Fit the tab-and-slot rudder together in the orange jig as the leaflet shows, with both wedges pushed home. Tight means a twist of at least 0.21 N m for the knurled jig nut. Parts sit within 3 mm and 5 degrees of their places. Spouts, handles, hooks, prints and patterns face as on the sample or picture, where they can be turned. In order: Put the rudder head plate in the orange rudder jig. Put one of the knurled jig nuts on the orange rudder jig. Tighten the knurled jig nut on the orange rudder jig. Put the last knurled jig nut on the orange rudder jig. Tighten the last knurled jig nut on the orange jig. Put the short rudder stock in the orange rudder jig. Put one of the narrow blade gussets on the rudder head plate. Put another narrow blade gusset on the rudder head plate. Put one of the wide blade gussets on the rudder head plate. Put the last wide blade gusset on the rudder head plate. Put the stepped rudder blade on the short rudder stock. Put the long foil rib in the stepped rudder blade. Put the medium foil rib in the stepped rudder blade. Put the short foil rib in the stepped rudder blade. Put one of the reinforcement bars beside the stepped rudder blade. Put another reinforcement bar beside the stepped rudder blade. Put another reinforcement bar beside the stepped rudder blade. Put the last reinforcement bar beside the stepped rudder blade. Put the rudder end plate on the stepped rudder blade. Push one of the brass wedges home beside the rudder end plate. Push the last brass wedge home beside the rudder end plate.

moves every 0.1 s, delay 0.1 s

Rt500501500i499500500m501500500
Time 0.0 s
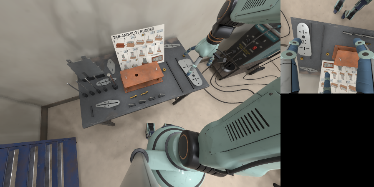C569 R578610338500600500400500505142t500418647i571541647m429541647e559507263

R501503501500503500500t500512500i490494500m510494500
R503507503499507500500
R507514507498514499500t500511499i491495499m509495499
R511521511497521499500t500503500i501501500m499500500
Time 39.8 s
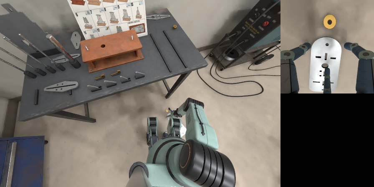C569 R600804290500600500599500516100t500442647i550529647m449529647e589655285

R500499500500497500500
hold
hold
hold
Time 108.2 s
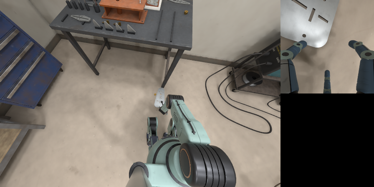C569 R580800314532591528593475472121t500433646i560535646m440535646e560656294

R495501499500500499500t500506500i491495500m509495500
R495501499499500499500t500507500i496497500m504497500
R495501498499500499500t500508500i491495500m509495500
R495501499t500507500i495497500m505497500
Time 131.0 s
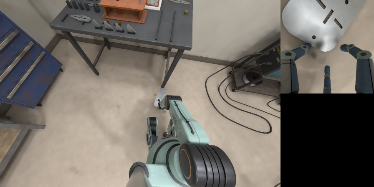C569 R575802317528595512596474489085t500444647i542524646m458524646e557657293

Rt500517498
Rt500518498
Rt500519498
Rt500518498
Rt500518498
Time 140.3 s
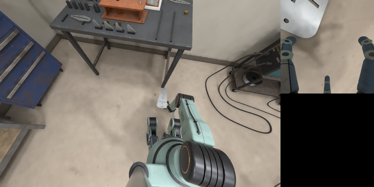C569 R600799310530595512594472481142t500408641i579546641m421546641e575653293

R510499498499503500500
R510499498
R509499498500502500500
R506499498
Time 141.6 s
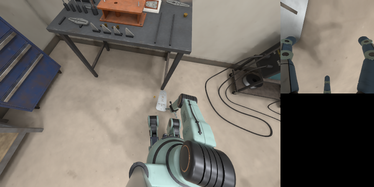C569 R606798308531595509593472476142t500408641i580546641m421546641e579652293

B554485500
B546488500
B534491500
B520494500
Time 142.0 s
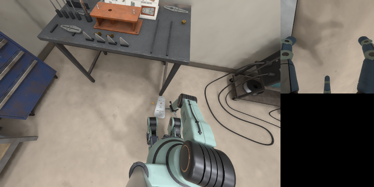C569 R606798308531595509593472476142t500408641i580546641m421546641e578652292

hold
hold
hold
hold
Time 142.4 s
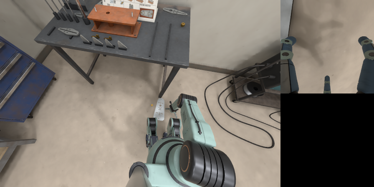C569 R606798308531595509593472476142t500408641i580546641m421546641e578652293

hold
R500506500
R499512500
R497513500500500501500
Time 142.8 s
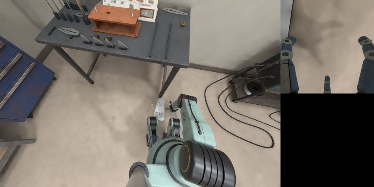C569 R606799308531595509593472476142t500408641i580546641m421546641e578654292

R496510502
R494507502
R493503502
R493501501
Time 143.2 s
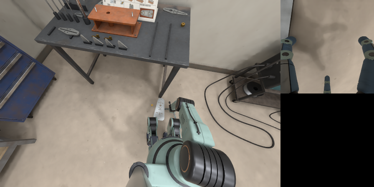C569 R604804308530595509593473476142t500408641i580546641m421546641e576658288

R492501501
R490501501t500495498
R490501501t500492496
R489501500t500489495
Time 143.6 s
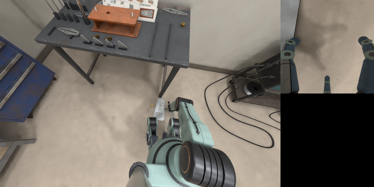C569 R602804309530595509593473476142t500416644i580546641m421546641e575658289

R489502500t500485493
R489502500t500482491
R490502500t500478490
Rt500476488
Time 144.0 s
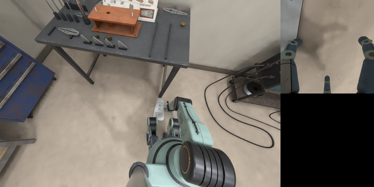C569 R599803310530595509593473476142t500421646i580546641m421546641e573658290

Rt500475487
Rt500477487
R496501498t500479487
hold
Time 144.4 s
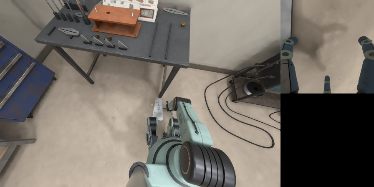C569 R598804310530595509593473475142t500410641i580546641m421546641e572658290

hold
Rt500488492
Rt500490493
Rt500492495
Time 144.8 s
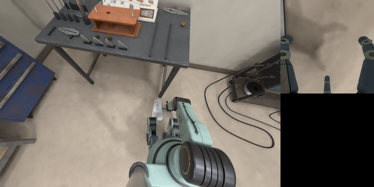C569 R597804310531595509593472475142t500402637i580546641m421546641e571659290

R498500499500499501500t500495496
Rt500497498
R499500500t500499499
Rt500501501
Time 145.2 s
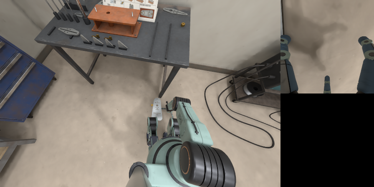C569 R597804309531595509593472476142t500399636i580546641m421546641e571658290

R501500500t500502502
R505499499t500504502
R508496498t500506504
R504490500t500506503
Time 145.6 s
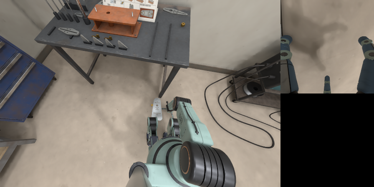C569 R598803309530595509593473476142t500402638i580546641m421546641e572658290

R497487502
R491492505501500501500t500503501
R486498508502500501500
R484501509502499501500
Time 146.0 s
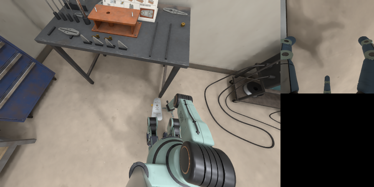C569 R596800311529595510593474476142t500408640i580546641m421546641e572654294

R485501509
R485502510502500501500
R485502510502500501500
R485502509502500501500
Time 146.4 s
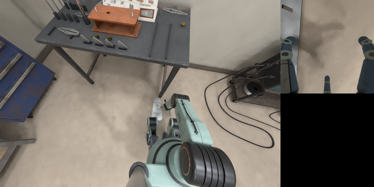C569 R589800315528595513594476476142t500408641i580546641m421546641e568654294

R485501509502500501500
R485501510502500502500
R485502510
R487502508501499501500
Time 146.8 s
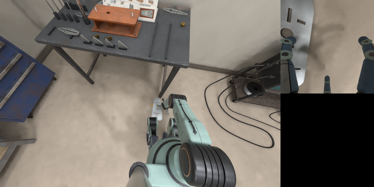C569 R583801319526595516594478475142t500408641i580546641m421546641e563655294

R489501507502499501500
R494500504
hold
hold
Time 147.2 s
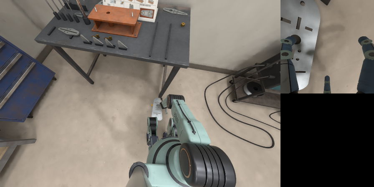C569 R579801321525595518595479476142t500408641i580546641m421546641e561656294

R501504500
R501508500
R502510500
R503509501
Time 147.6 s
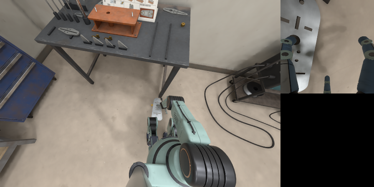C569 R579803321525595517595479476142t500408641i580546641m421546641e561658292

R504505502
R505501504
R506501503
R507500503
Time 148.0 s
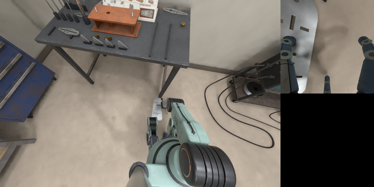C569 R581805322525595517595479476142t500407640i580546641m421546641e561661289

R507500504
R506499504t500504502
R504499503t500505503
Rt500506504
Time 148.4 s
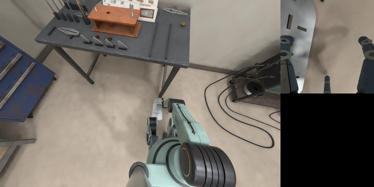C569 R583805323524595517595480477142t500404638i580546641m421546641e563662288

R498499500t500507504
R495499498t500507504
R495500497t500507504
R497500497
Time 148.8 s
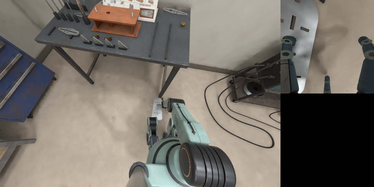C569 R582805323524595518595480476142t500409641i580546641m421546641e563661289

hold
Rt500502501
Rt500501500
hold
Rt500500499
Rt500499499
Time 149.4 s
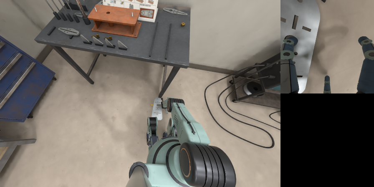C569 R581805322525595517595479476142t500411642i580546641m421546641e562661289

hold
R499500499t500498499
Rt500498499
R500500500
hold
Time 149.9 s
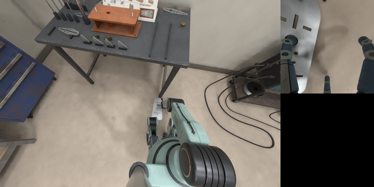C569 R581805322525595517595479476142t500409641i580546641m421546641e562661289

hold
R502500501
R504500502
R506500502
R506500502
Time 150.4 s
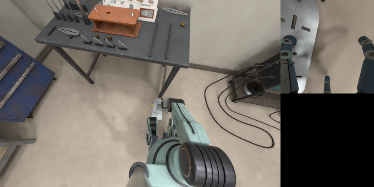C569 R582805323525595517595479476142t500409641i580546641m421546641e562661289

R506500503
R505500503
Rt500504502
Rt500506503
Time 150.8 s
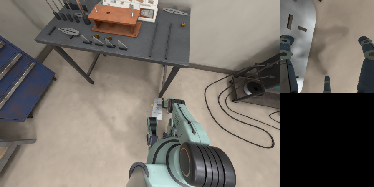C569 R584805323524595517595480477142t500404638i580546641m421546641e564662288

R498499500t500507504
R495498499t500507505
R495496498t500507504
R496493498t500505503
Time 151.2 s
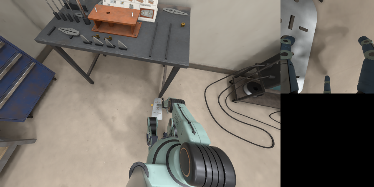C569 R583805323524595518595480477142t500407640i580546641m421546641e563661289

R497490498
R498488499t500499499
R499492498t500497498
R500497499
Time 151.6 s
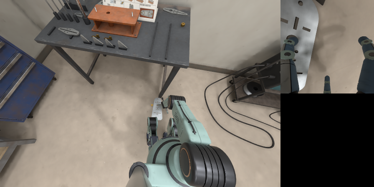C569 R582801323525595518595480476142t500412643i580546641m421546641e563656293

R500499500t500498499
hold
R500501500
R499506500
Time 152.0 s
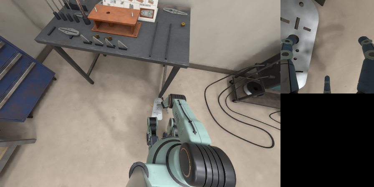C569 R582800322525595518595479476142t500409641i580546641m421546641e563655294

R499512500
R501512501
R504509502
R506504502
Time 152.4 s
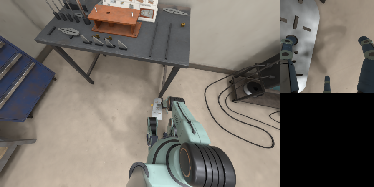C569 R582804322525595517595479476142t500409641i580546641m421546641e562660290

R508501502
R509500503
R508500502
R505500502t500506503
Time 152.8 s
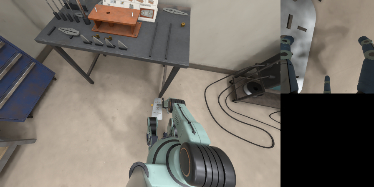C569 R584805323524595517595480476142t500404638i580546641m421546641e564662288

R502500501t500508504
R497500498t500508504
R493499497t500509505
R492497496
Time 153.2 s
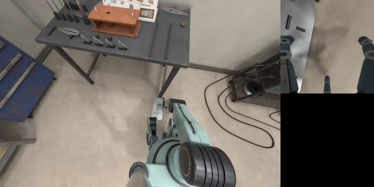C569 R585805324524596518595481476142t500405639i580546641m421546641e564662288

R493495496t500506503
R495490496
R498486498t500498499
R499491499t500496498
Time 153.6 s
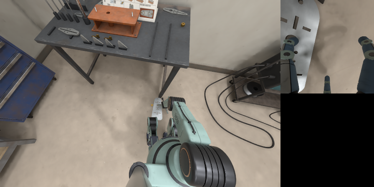C569 R582803323525595518595480476142t500413643i580546641m421546641e563658292

Rt500495498
R500499499
hold
hold
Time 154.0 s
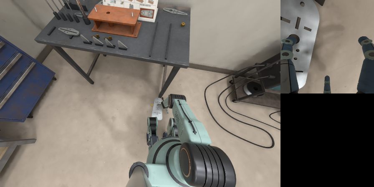C569 R582800322525595518595479476142t500409641i580546641m421546641e563655294

R500500498t500507504i495497503m504498503
R499500497t500514506i490494506m509495506
R498501496499499499500m509495506
R498501496i492495504m510494504
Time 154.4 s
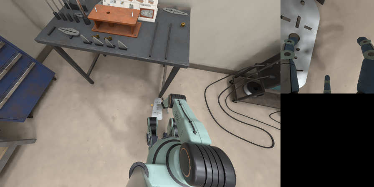C569 R582800322525595518595479476142t500414644i576544643m423544643e563655295

R498500496500499499500t500503501i490494502m509495502
R498500496t500502500i489493501m511494501
R498501495500499500500t500503500i490494500m510494500
R498501495499499500500t500508499i491495499m509495499
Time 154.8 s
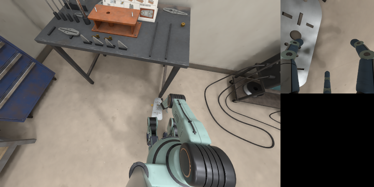C569 R581800320526595517595478477134t500423647i563536647m436537647e562655295

R498500496499499499500t500510499i491495499m508495499
R498500496t500509500i490495500m509495500
R499500495500499500500t500508500i489494500m510494500
R499500495500499500500t500508500i490494500m511494500
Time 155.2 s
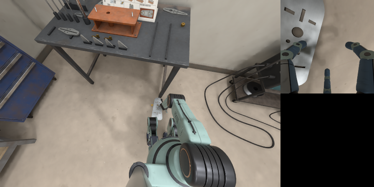C569 R580801318527595517595477479110t500433646i552530646m447531647e561655295

R498500496500499499500t500509500i496497500m504498500
R498501496t500509500i496498500m504498500
R498501495499499499500t500509500m503498500
R498500495t500505500i499500500m501500500
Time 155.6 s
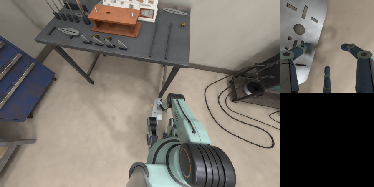C569 R579801316527595517595476480091t500443647i544525646m455526647e561655295

R498500496t500507500i486492498m513492498
R498500496500499500500t500502500i499499500m501499500
R498501496t500510499i488493498m512493498
R498501496500499499500t500501500i506503501m495503501
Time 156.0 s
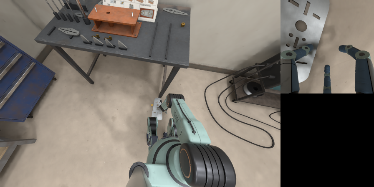C569 R579801314528595517595476481073t500451647i536521646m463521646e560655295

R498500495499499499500
R498500496
R499500498
hold
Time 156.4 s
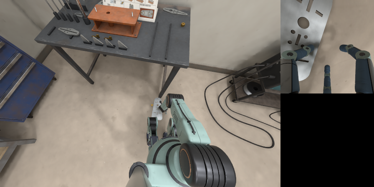C569 R578801312528594517595475483078t500452647i541523647m459524647e559655295

hold
B499500500
B491502500
B478506500
B464511500
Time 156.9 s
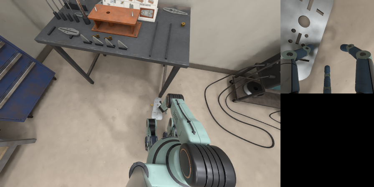C569 R577801311528595516595475483080t500452647i542524647m458524647e559655294

B453514500
B447516500
B446515500
B449514500
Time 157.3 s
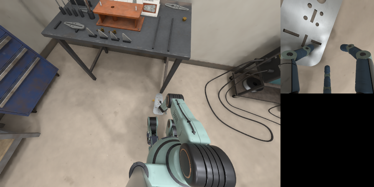C569 R578801312528594517595475483080t500452647i542524647m458524647e559655295

B458512500
B471509500
B486504500
hold
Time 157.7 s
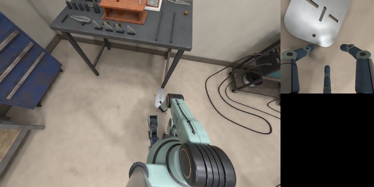C569 R578801313528594517595475483080t500452647i542524647m458524647e559655296

hold
hold
hold
hold
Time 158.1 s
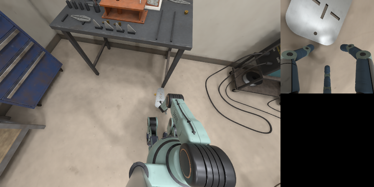C569 R578801312528594517595475483080t500452647i542524647m458524647e559655295

R500503501
R500506501
R499508501
R499508503
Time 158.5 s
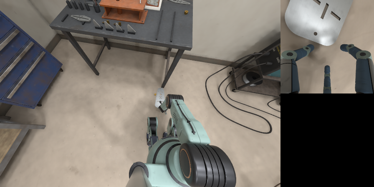C569 R578802312528595517595475483080t500452647i542524647m458524647e559656294

R500507504
R500504505
hold
hold
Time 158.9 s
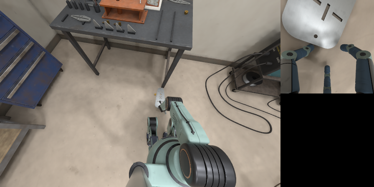C569 R577805314528595517595475483080t500452647i542524647m458524647e558659291

hold
hold
hold
R501500501
R501500502
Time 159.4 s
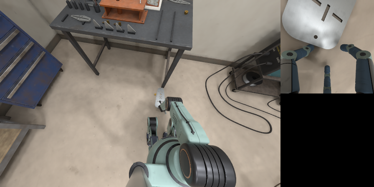C569 R577805314528594517595475483080t500452647i542524647m458524647e558659291

hold
hold
R501500503
R501500507
